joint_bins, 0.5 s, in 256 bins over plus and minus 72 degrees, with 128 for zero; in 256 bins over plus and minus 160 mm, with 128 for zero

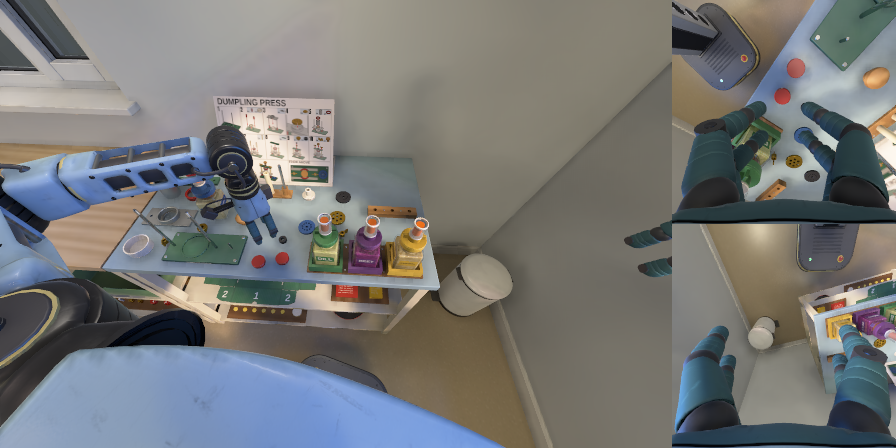R joints -1 110 31 117 -58 106 127, 342 -335 413, 0 0 -100, 0 100 0, 112, tips 19 -66 131, 19 66 131, -19 66 131, -19 -66 131. L joints 79 80 -85 128 -95 88 100, 363 296 175, -3 2 -100, 62 78 -1, 36, tips 18 26 131, 19 -26 131, -19 -26 131, -19 26 131. Torso joints 760. Base. Head 18 54. Camera 121 23 631, 56 18 -81, 31 -95 0

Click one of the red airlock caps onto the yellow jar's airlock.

128 128 128 128 128 128 128 255 128 128 128 128 128 128 128 128 128 128 128 128 109 127 117 118 109 102 102 86 128 128 128 128 127 128 128 128 128 128 128 128 128 128 128 128 128 128
